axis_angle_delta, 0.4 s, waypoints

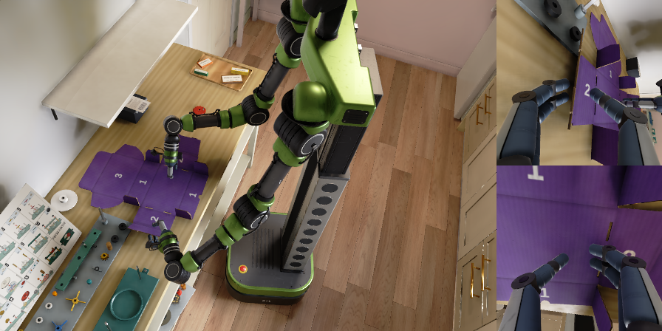R 522 -21 899, 2 0 -100, 0 -100 0, 30, tips 0 -25 146, 12 23 147, -12 23 147. L 548 279 909, 57 -62 -54, -9 -70 71, 30, tips 0 24 145, 12 -23 146, -12 -23 146. Base. Camera 286 1043 2434, -5 -59 -80, -99 -4 9

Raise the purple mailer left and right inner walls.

right position: -0.2 -0.1 3.0; gripper: 3.0; thumb: 0.0 0.0 0.0; index: 0.0 0.0 0.0; middle: 0.0 0.0 0.0
left position: 0.2 0.2 -0.2; rotation: -0.72 0.03 -0.70 1.4; gripper: 2.1; thumb: 0.0 -0.4 0.0; index: 0.0 0.5 0.0; middle: 0.0 0.5 0.0
base: 0.0 0.0 0.0
